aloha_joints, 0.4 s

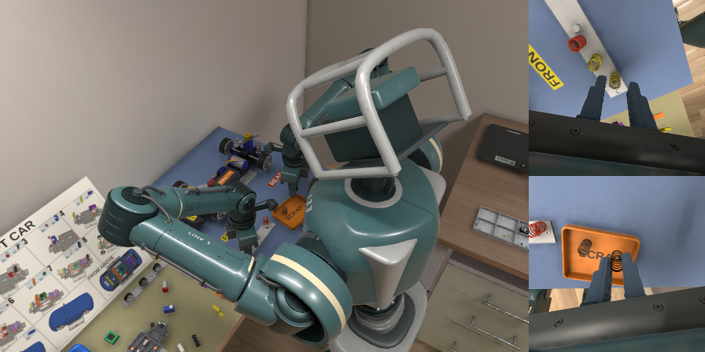R joints 107 52 -121 133 -94 71 62, 325 -191 71, 0 -1 -100, 29 -96 1, 15. L joints 112 17 -124 124 94 -56 152, 313 54 60, 1 -1 -100, -80 61 -1, 28. Torso joints 432. Base. Camera -125 494 938, 45 -55 -70, -80 -60 -4
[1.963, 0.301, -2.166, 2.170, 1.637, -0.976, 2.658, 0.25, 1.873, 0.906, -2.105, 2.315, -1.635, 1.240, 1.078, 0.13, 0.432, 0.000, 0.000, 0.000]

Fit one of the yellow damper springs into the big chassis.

[1.953, 0.308, -2.183, 2.168, 1.628, -0.974, 2.694, 0.25, 1.850, 0.905, -2.115, 2.318, -1.659, 1.227, 1.106, 0.00, 0.432, 0.000, 0.000, 0.000]
